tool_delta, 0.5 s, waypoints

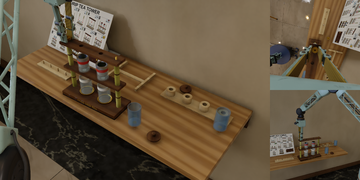R -301 652 1193, 0 100 0, 54 0 84, 29. Base. Camera 957, 0 63 78, 100 0 0

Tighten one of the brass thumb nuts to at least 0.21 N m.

R500499500500500589489 B500500500
